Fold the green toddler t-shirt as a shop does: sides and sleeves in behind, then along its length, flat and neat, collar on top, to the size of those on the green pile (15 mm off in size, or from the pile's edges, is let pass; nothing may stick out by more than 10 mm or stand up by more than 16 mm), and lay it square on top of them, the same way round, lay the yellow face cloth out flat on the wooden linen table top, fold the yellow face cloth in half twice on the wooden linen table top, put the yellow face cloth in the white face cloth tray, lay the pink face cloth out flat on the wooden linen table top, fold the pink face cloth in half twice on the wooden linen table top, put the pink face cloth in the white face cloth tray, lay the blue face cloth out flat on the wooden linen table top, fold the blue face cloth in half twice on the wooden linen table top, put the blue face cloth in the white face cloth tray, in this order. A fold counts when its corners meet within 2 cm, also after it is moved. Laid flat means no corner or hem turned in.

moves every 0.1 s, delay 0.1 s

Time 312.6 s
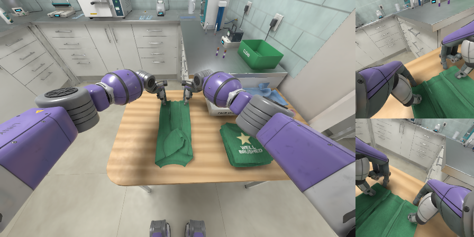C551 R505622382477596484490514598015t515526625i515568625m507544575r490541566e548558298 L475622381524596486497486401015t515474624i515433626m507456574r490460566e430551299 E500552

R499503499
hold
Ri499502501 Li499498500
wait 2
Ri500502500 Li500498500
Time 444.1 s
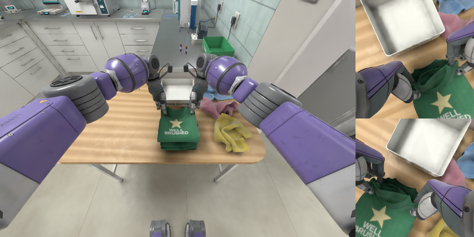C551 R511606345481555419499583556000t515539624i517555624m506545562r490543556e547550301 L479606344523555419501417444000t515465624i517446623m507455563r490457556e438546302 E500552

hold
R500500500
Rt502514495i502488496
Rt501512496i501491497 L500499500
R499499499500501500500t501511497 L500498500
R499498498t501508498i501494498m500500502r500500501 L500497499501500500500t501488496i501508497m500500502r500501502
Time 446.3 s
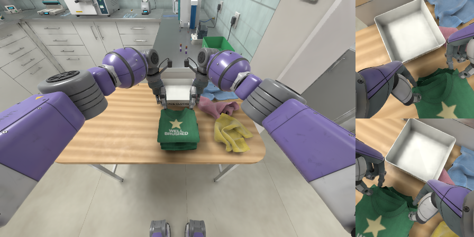C551 R511603352480567428498573568010t515529624i515565626m507544574r490540566e549549301 L479604352523566429501427432010t515471624i516436625m506457574r490460566e438543302 E500552

R500497508508500500500 L500496508508500500500e488494500
R500494506509500501500e517500498 L499494506509499500500
R502490503510500501500e524500497 L499490504509499500500
R502487502510500501500 L498488502510500500500
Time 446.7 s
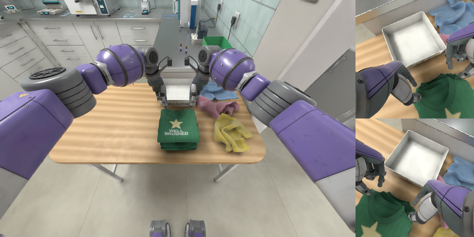C551 R511602355480575437498564577011t515528624i515565626m507544574r490540566e554549300 L479602355523575438501436423010t515471624i516436625m506457574r490460566e432541302 E500552

R502489501509501501500 L498489501510500500500
R502488502509501501500 L498488502510500499500
R502488502509500501500 L498488502509499499500
R502488502510500501500 L498488502509499499500
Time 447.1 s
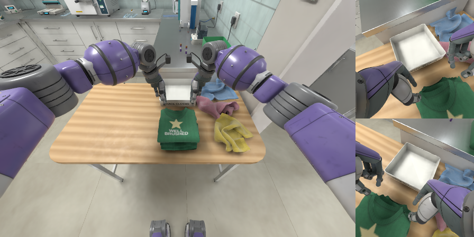C551 R512596357479583449498552586011t515528624i515565626m507544574r490540566e565549298 L478597357523583450501448414010t515471624i516436625m506457574r490460566e421538300 E500552

R502489502509501501500 L498489501509500500500
R501493501506501500500 L499492501506500500500
R500497500503500500500 L500497500503500500500
hold
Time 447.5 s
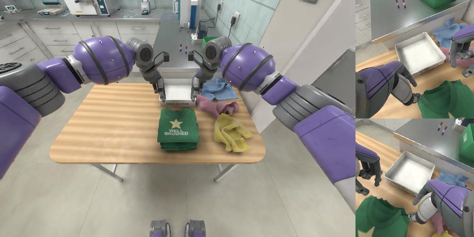C551 R512593358478588457499544590011t515528624i515565626m507544574r490540566e568549297 L478594357523588458502456410010t515471624i516436625m506457574r490460566e417537299 E500552

hold
R500500498501500500500 L500500498501500500500
R499500495503500500500i500499500 L500500495503500500500i500501500
R499500492504500500500t501501500 L500500493504500500500t500499500
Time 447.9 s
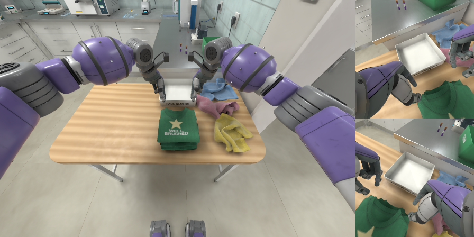C551 R512593357478588458498542591011t515528624i515565626m507544574r490540566e569550296 L478594357524588459502458409010t515471624i516436625m506457574r490460566e416537298 E500552

R499500491505500500500t501502500 L500501492505500500500
R499501491506500500500t500504499i500496499m500500499 L501501491506500500500t500496499i500504499m500500499
R498502489506500501500t500501500i500499500m499500500 L501502490506500500500t500499500i500501500m500499500
R499502488506500501500t500502499i500497499 L501502489506500500500t500498500i500503499m500500499
